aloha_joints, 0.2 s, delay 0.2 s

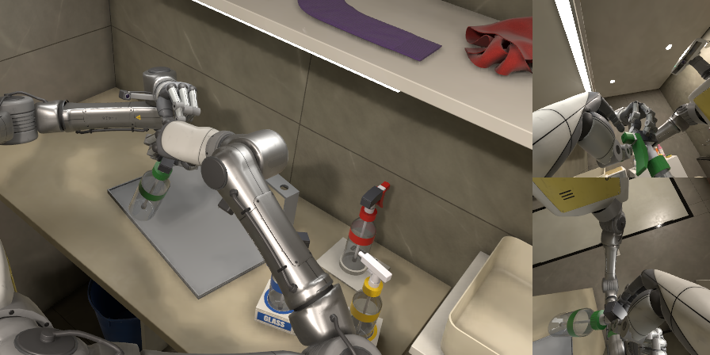R joints 64 40 -37 126 105 -51 -50, 475 94 342, 22 66 -71, -66 64 39, 17, tips 16 33 134, 23 65 136, 8 66 135, -11 47 60. L joints 44 54 -41 91 -8 72 104, 525 141 351, -42 -83 -35, -6 42 -91, 13, tips 15 -29 134, 17 -71 135, 7 -47 80, -11 -43 71. Torso joints 714. Base. Camera 29 -606 976, 55 55 -63, 75 -65 10
[0.766, 0.935, -0.710, 1.581, -0.137, 1.255, 1.810, 0.13, 0.015, -0.029, 0.134, 0.017, -0.071, 0.135, 0.007, -0.047, 0.080, -0.011, -0.043, 0.071, 1.114, 0.699, -0.640, 2.204, 1.838, -0.893, -0.881, 0.16, 0.016, 0.033, 0.134, 0.023, 0.065, 0.136, 0.008, 0.066, 0.135, -0.011, 0.047, 0.060, 0.714, 0.000, 0.000, 0.000]

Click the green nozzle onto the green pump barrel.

[0.759, 0.935, -0.709, 1.597, -0.141, 1.242, 1.809, 0.11, 0.016, -0.031, 0.134, 0.017, -0.069, 0.135, 0.007, -0.047, 0.080, -0.011, -0.043, 0.072, 1.113, 0.699, -0.639, 2.204, 1.838, -0.893, -0.881, 0.02, 0.032, 0.066, 0.121, 0.022, 0.047, 0.128, 0.006, 0.050, 0.127, -0.011, 0.047, 0.060, 0.714, 0.000, 0.000, 0.000]
